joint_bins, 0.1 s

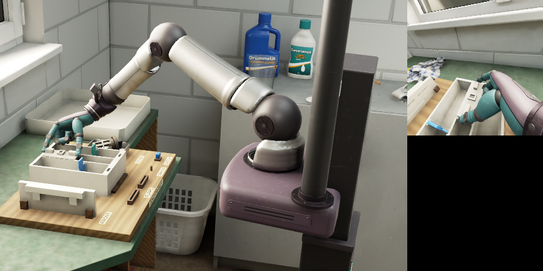R joints 18 69 -14 60 -100 -65 116, 693 -83 105, -11 67 -74, 99 17 1, 61, tips 20 -5 125, 18 98 126, 7 45 62, -10 43 56, -22 42 51. Torso joints 741. Base. Camera -169 1258 819, 28 -88 -39, -95 -32 4

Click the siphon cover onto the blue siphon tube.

128 126 128 129 128 127 129 162 128 121 127 128 135 127 128 128 128 128 128 128 128 128 128 128 128 128 128
